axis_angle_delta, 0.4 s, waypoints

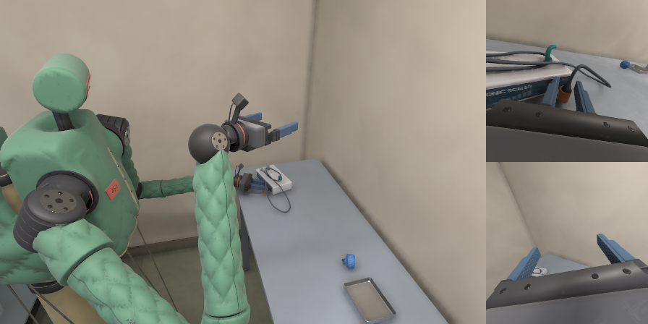R 645 -136 1512, 78 62 -7, 63 -77 7, 110. L 694 435 900, 95 -31 -11, -30 -95 2, 30. Base. Camera 521 -841 1827, 5 85 -52, 100 -8 -4

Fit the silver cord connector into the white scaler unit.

right position: 0.0 0.0 0.0; rotation: -0.06 -1.00 0.04 0.1
left position: -2.7 0.9 0.9; rotation: 0.24 0.85 -0.47 0.5; gripper: 3.6
base: 0.0 0.0 0.0
